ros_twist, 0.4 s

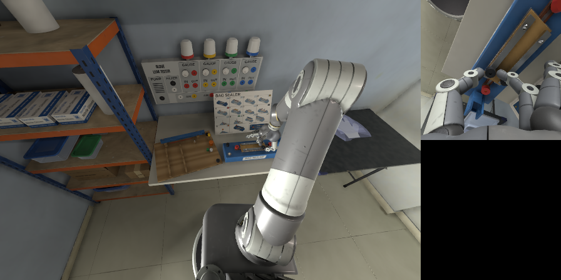R 547 -168 949, 1 0 -100, 78 63 1, 26, tips 0 -27 176, 30 114 166, 0 23 177, -30 114 166. Base. Camera 15 158 1683, 61 1 -79, 2 -100 0

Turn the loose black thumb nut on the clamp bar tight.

twist: {linear: {x: -0.001, y: 0.000, z: 0.007}, angular: {x: -0.02, y: 0.00, z: 1.86}}
gripper: {position: 0.030}
thumb: {thumb_x: 0.000, thumb_y: 0.000, thumb_z: 0.000}
index: {index_x: 0.000, index_y: 0.020, index_z: -0.016}
middle: {middle_x: 0.000, middle_y: 0.003, middle_z: 0.001}
ring: {ring_x: 0.000, ring_y: 0.017, ring_z: -0.015}
cmd_vel: {linear: {x: 0.000, y: 0.000}, angular: {z: 0.000}}
